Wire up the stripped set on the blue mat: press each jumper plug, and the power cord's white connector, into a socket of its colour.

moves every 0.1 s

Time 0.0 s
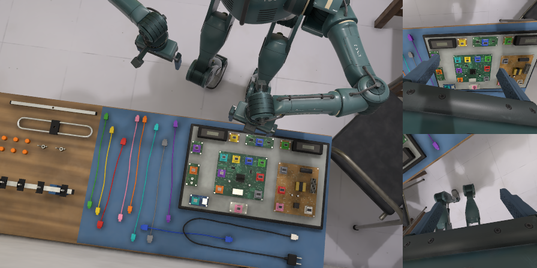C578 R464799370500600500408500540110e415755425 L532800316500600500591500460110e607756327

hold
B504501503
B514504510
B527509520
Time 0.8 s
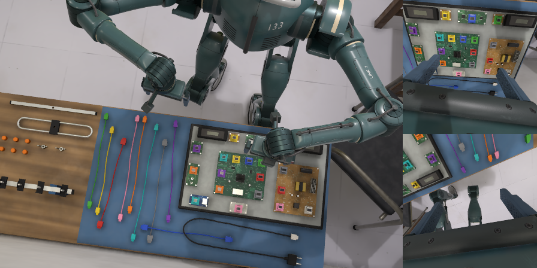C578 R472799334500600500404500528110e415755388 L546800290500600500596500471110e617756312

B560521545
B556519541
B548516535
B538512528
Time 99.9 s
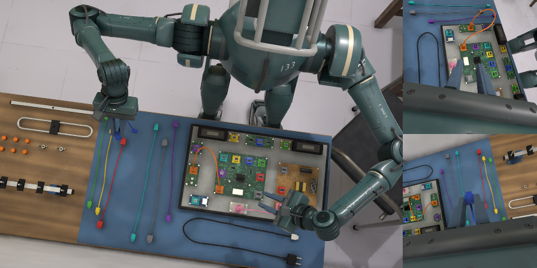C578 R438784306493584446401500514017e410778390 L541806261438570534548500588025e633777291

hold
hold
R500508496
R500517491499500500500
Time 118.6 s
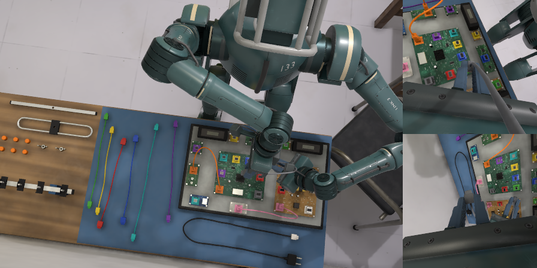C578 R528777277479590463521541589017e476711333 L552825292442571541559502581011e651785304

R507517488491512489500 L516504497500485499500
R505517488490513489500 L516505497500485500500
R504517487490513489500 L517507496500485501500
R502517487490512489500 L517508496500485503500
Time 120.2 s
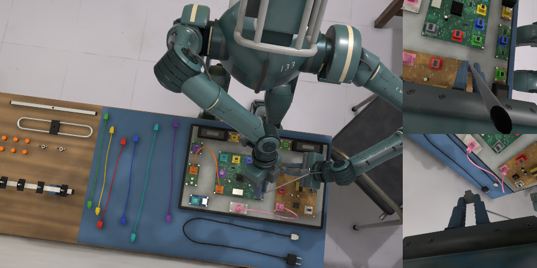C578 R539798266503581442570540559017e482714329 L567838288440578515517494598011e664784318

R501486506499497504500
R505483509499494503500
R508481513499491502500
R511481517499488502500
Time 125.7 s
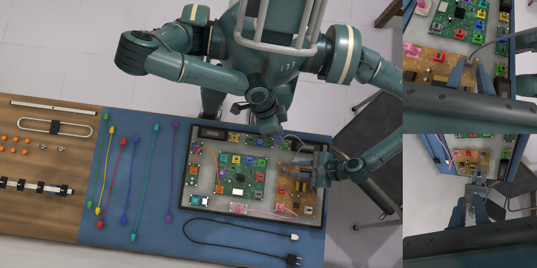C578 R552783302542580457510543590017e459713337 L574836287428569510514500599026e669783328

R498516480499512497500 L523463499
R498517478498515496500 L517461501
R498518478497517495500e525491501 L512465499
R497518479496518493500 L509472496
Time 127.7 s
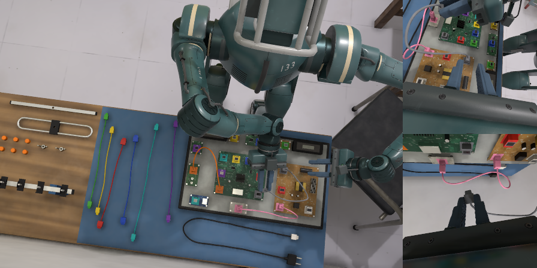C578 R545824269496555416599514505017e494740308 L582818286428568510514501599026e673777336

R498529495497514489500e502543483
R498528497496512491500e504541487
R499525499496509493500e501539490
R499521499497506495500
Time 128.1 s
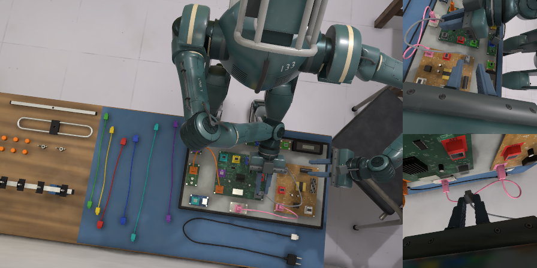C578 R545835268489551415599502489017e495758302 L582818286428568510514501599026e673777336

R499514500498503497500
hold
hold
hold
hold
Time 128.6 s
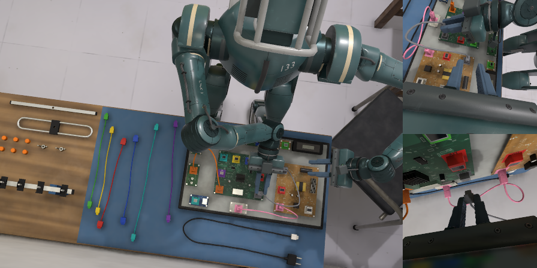C578 R545838268489550414599500487017e496762301 L582818286428568510514501599026e673777336

R500505499501501500500
R499510499502501500500
R499512500
R500509500e496513498
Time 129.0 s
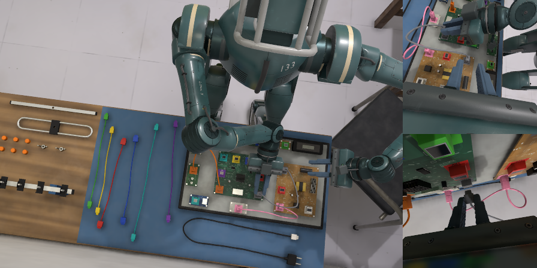C578 R544841268488552415599500486017e496764301 L582818286428568510514501599026e673777336

R500508500e495515498
R500507500e497514499
R499507500e498509499 Le501498500
R499508499
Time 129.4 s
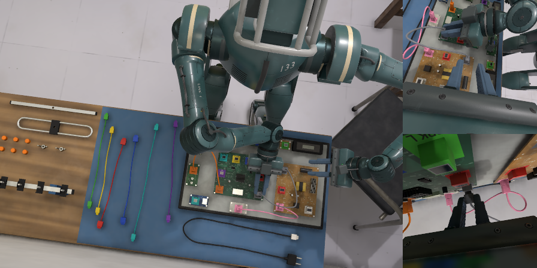C578 R545843268488550414599500486017e494769301 L581818286428568510514501599026e673778336

R499510499
R499513499
R499514500
R499516500
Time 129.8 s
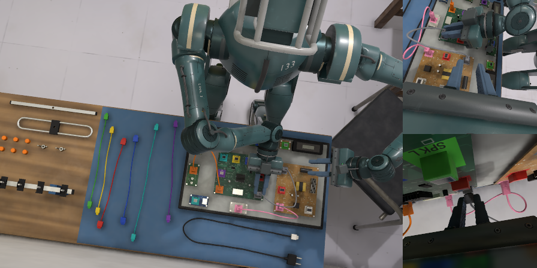C578 R545844268488549414599500486017e495770301 L582818286428568510514501599026e673777336

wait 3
R499514500
hold
hold
R499507500502500500500
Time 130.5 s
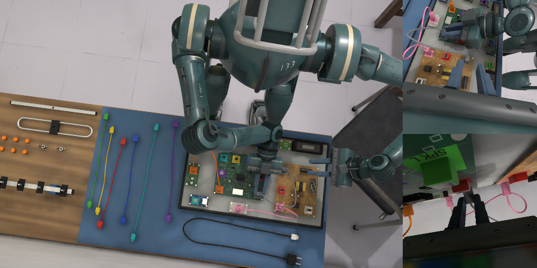C578 R545844268488548413599500486017e496771301 L581818287428568510514501599026e673777336

R499500500501500500500
R500499500
R500499500500500500500
hold
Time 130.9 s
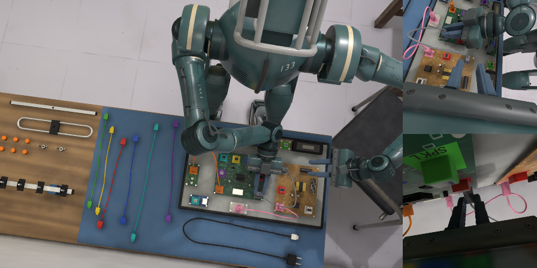C578 R545844268488549413599500486017e495771301 L581818286428568510514501599026e673777336

hold
R500499500500500500510
hold
hold
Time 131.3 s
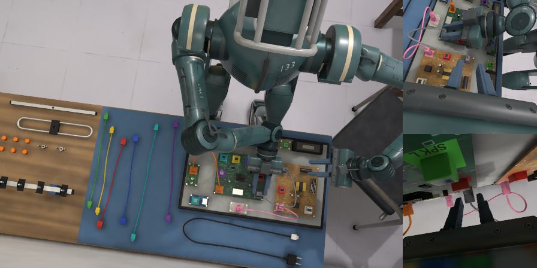C578 R545844268488549413599500486027e495771301 L582818286428568510514501599026e673777336

hold
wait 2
R500499502
R501495508
R502489516
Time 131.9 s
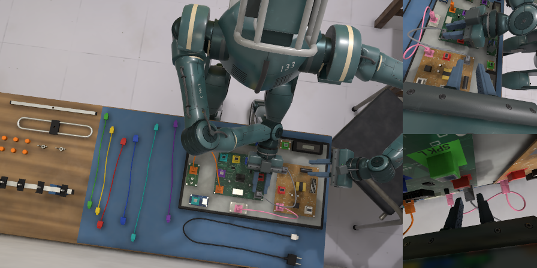C578 R545843270488549413599500486027e495770301 L582818286428568510514501599026e673777336

R502483523
R500478525499500500500
R490476512496500501500
R480479496494500501500e488481501
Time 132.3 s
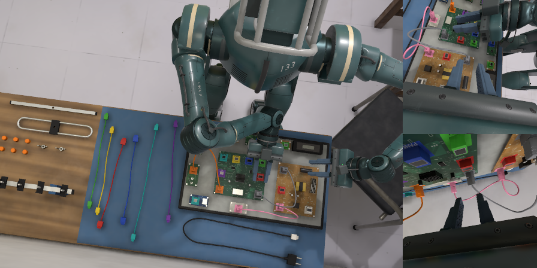C578 R544835278488547412599500487027e495766301 L582818286428568510514501599026e673777336

R473491483498501500500
R473500480504500499500
R474501485505500500500
R478497492
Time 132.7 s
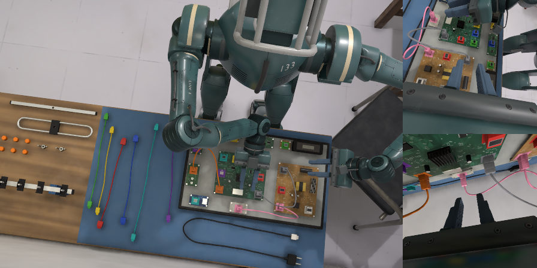C578 R533833271488548413599500486027e484760301 L581818286428568510514501599026e673777336

R487497497
R495499499
hold
hold
B496499500
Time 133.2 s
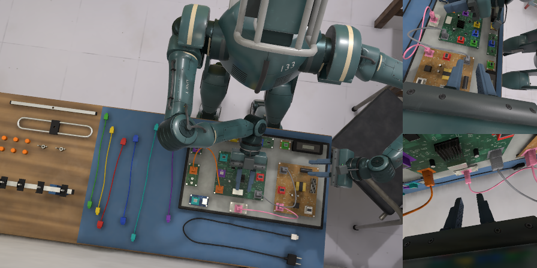C578 R530832270488548413599500486027e480759302 L582818286428568510514501599026e673777336

B485494501
B470488501
B457483502
B451481502
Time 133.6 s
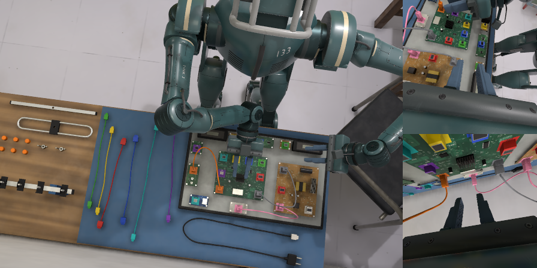C578 R527832284488548413599500486027e478759312 L579818300428568510514500599026e671777347

B454482502
B465486501
B481493501
hold
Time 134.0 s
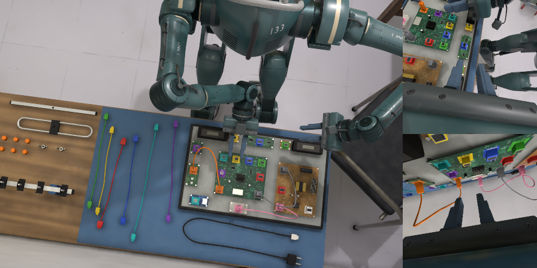C578 R524831298489548413599500487027e475759328 L576818314428568509514501599026e667777364

hold
hold
hold
hold
hold
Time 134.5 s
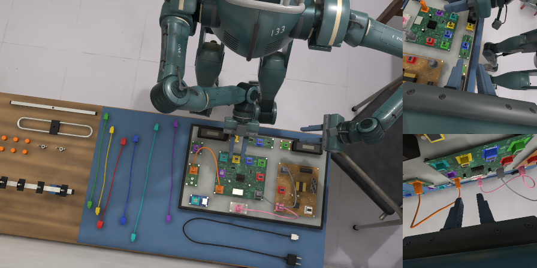C578 R525832297489548413599500487027e475759328 L576818313428568510514501599026e667777363

R498489500503500500503
R493478500507500499500
R483472499512500498500
R473473499516500497500e450469521
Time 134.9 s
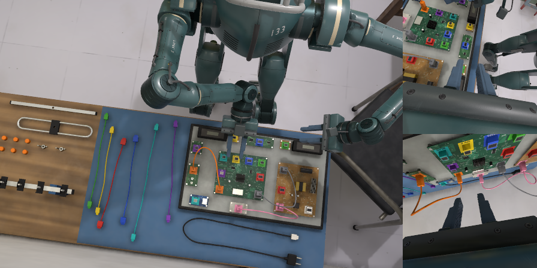C578 R521825297489556418599500487030e467752330 L576818313427568510514501599026e667777363

R466477499518500497500e445472526
R464482501519500496500e447481529
R465489501519500496500e452488529
R465493502519500496500e458493529
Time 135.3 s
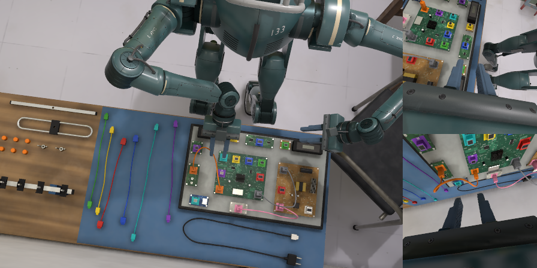C578 R507817297493576436599498487030e445743342 L576818313427568510514501599026e667777363

R466495503520500497500
R465496504520501497500
R464499504520501497500
R462501505520501496500
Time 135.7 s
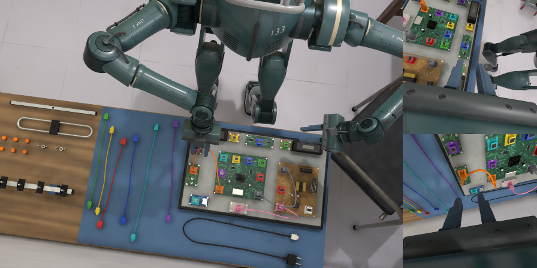C578 R493815298497591459599497485030e431744352 L576818313427568510514501599026e667777363

R459503506520501496500
R456504507519501497500
R451506508519501497500e482510517
R448507509520502497500
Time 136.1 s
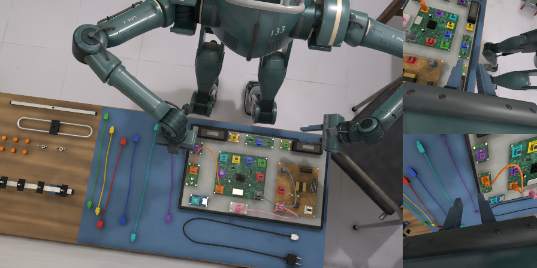C578 R475817301502599486598496482030e421749360 L576818313428568510514501599026e667777363

R447508510520502497500
R450510510519501497500
R453512510519501497500
R457512510519501497500
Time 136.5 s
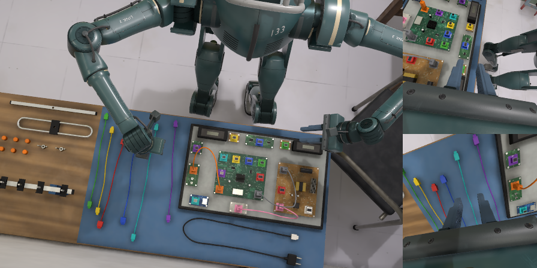C578 R454821305507599513598496479030e417754363 L576818313428568509514501599026e667777363

R461514510520501497500
R464516510519501497500
R465519512519501498500
R466522513519500498500
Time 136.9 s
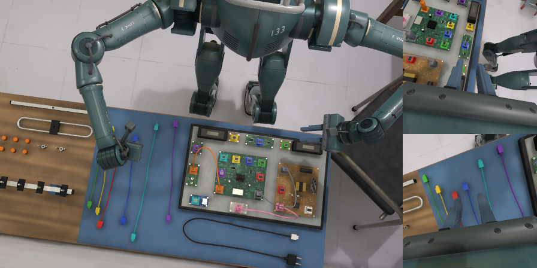C578 R440826309511592537597498477030e418760359 L576818313428568509514501599026e667777363

R470526512517500498500
R474528511515500498500
R483528508511500499500
R491524504507499499500e511515487
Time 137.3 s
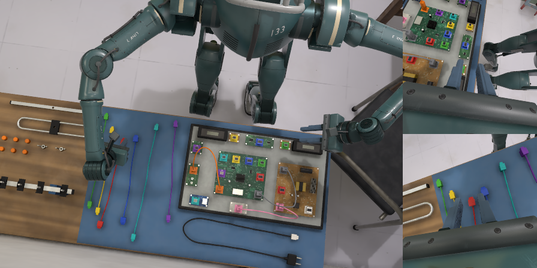C578 R427838314514580559597500476030e423769352 L576818313428568509514501599026e667777363

R497515502504499500500
hold
R500501500
hold
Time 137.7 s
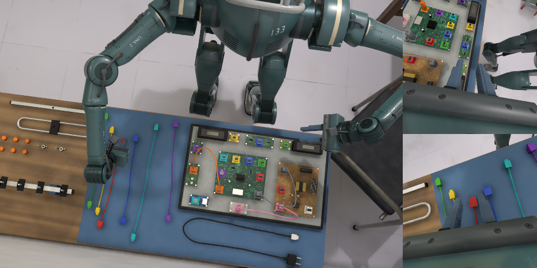C578 R427842314514577562597501477030e425772349 L576818313428568510514501599026e667777363

R500501500
R500508499498501500500
R501516499497502499500
R501520499
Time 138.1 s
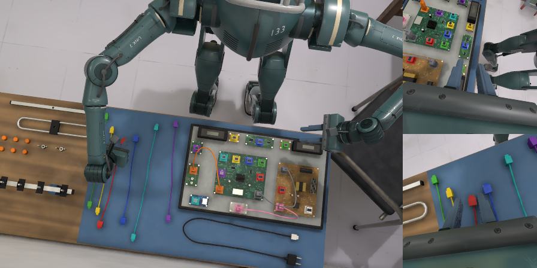C578 R427845314515579560597500476030e424773350 L576818313428568510514501599026e667777363

R500519500
R500516499499500500500
R500514500
R500511500
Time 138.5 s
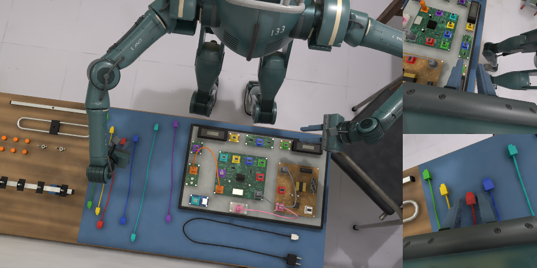C578 R427853314516579559597499475030e425777349 L576818313428568510514501599026e667777363

R500509500
hold
hold
hold
R500500500500500500470
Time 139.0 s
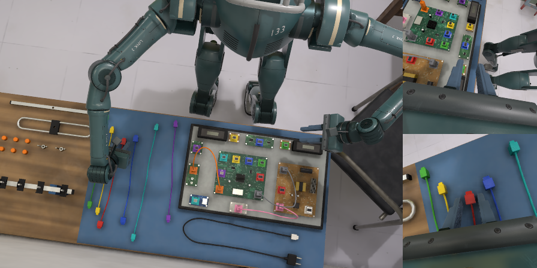C578 R427854314515579559597499476030e426778348 L576818313428568510514501599026e667777363

hold
hold
hold
hold
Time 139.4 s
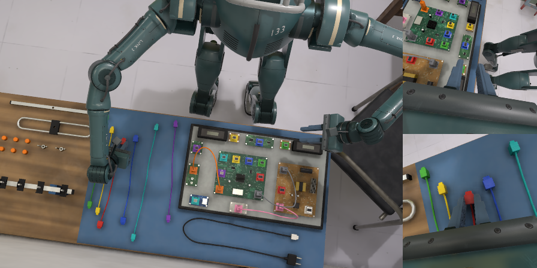C578 R427854314516579559597499476017e426778348 L576818313428568510514501599026e667777363

hold
R502489500 L500500500500500500508
R504476500
R509463501
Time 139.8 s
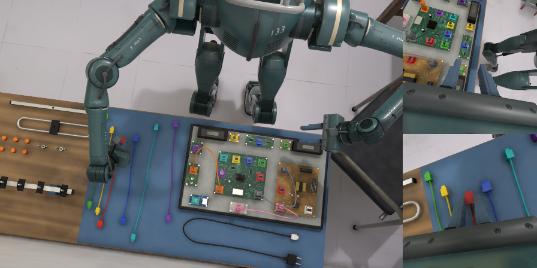C578 R428848314515579559597499476017e425775349 L576818313428568510514501599034e667777363

R515457502500502500500
R520452502499503501500
R522451503497503501500e492469513
R523451503495504501500e491471517
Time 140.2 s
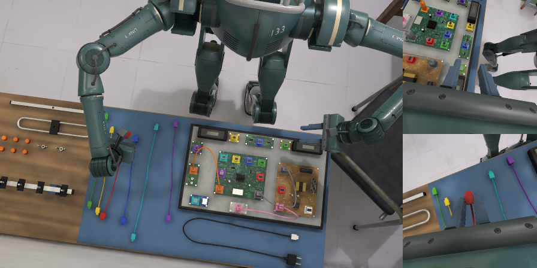C578 R435831315516581556596500473017e421764355 L576818313428568510514501599034e667777363

R524451503493504502500e491473520
R525453503491505503500e491476522
R526454503489505504500e493476521
R527455504487505505500e494478521
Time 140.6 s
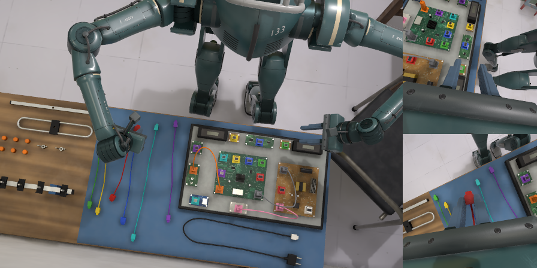C578 R447809316515590542594500466017e417753363 L576818313428568510514501599034e667777363

R527454505486505505500e496478520
R528455506488505504500e499479516
R530456507490505504500e503479511
R533459509493505503500e507479506
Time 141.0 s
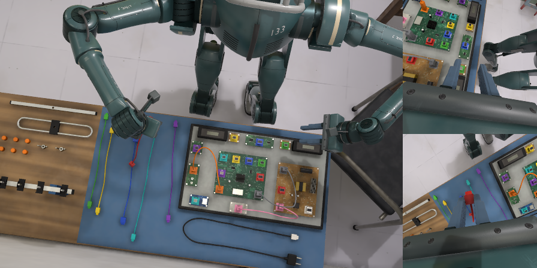C578 R459791319511596524591500459017e417744370 L576818313428568510514501599034e667777363

R536460511496505502500
R540465514501506499500
R544470517505506497500 L499498499
R549478519509506494500 L496491497500501500500
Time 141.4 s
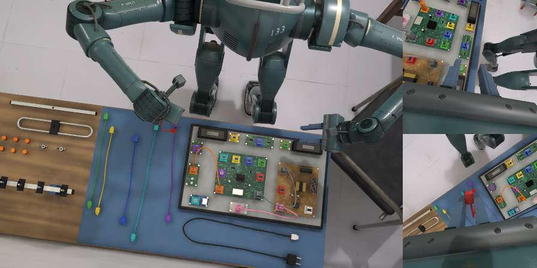C578 R476777325515596526587500451017e422736369 L576818313428568510514501599034e667777363

R552486518512505493500e519487485 L492482494500503499500
R555492511514505491500e522490478 L482478487499507499500
R556496503514505491500e525494473 L473480480499511499500
R556496492512505491500e529498469 L465487475499514498500
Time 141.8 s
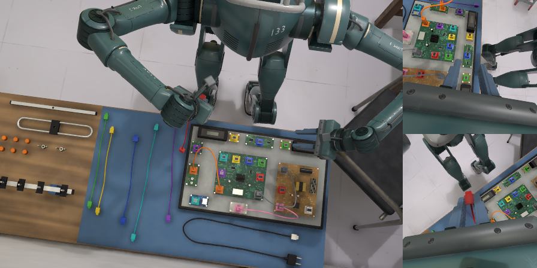C578 R496773329526588540584500446017e431732361 L569810308430569516523501597034e662778352

R554495484510505492500e534500468 L461493472499515498500
R551492477508505494500 L459499472499516499500
R548491473505504496500 L458503473499517500500
R542490473503503497500 L458506476499516500500
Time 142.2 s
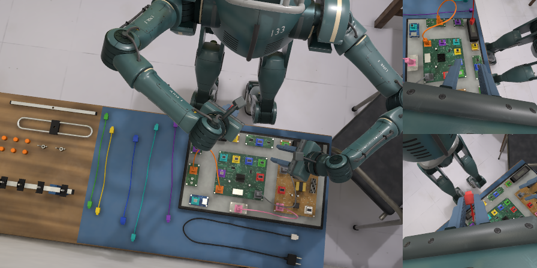C578 R519770319536580548580500440017e446732348 L550809295437571533548502588034e644780329

R537489474501503498500 L457507479500515500500
R529488479 L460510485500512500500
R523488484 L464512492500509500500e459502480
R514487490 L472514499500505500500e472503488
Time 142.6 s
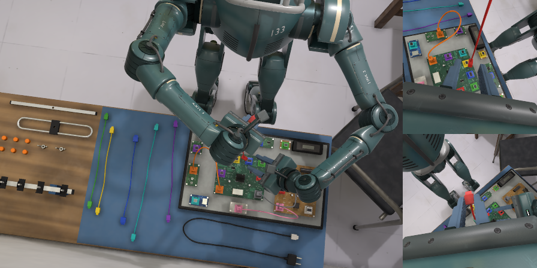C578 R530765312538579548579500439017e461732341 L536813290443571542561501579034e624782317

R506488495 L480513504501502500500e485505495
R501492499 L490509504e494503498
Le499501500
L499500500
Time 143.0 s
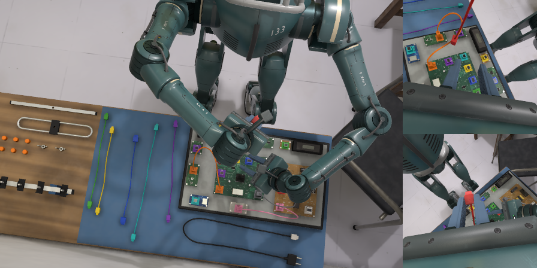C578 R531762310538579548579499438017e464731341 L531817291444570544562500578034e619783315

R500500500
hold
hold
R500500499
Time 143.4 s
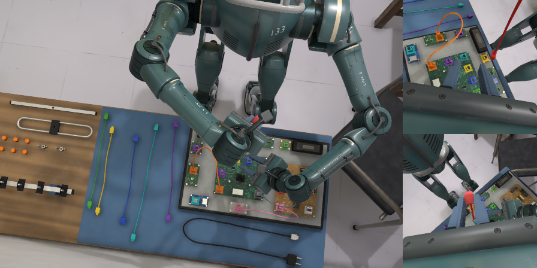C578 R531762310538579548579499438017e464731341 L530817291444570544562500578034e619783315

hold
hold
hold
hold
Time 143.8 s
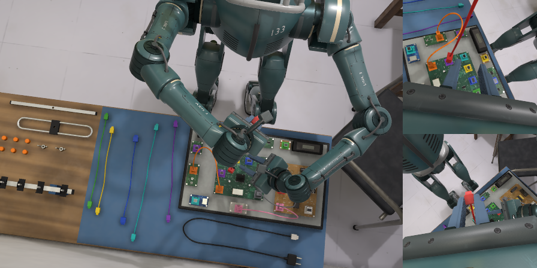C578 R531762310538579548579499438017e464731341 L530817291444570544562500578034e619783315

hold
hold
hold
hold
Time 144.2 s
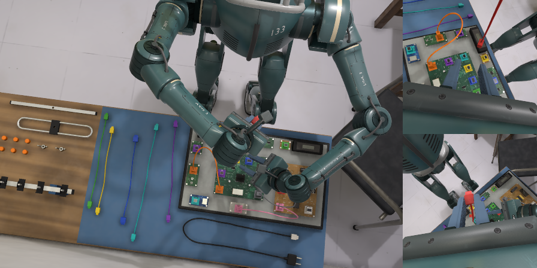C578 R531762310538579548579499438017e464731341 L530817291444570544562500578034e619783315

hold
hold
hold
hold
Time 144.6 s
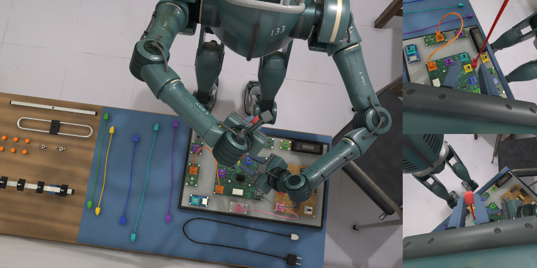C578 R531762310538579548579499438017e464731341 L530817291444570544562500578034e619783315

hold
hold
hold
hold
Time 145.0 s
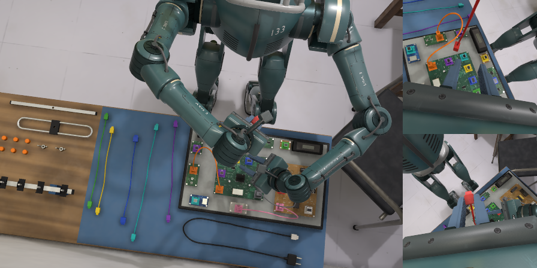C578 R531762310538579548579499438017e464731341 L530817291444570544562500578034e619783315

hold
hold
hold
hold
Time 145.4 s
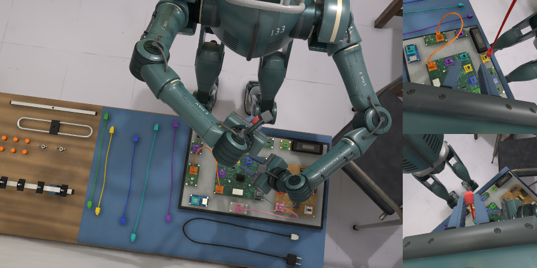C578 R531762310538579548579499438017e464731341 L530817291444570544562500578034e619783315

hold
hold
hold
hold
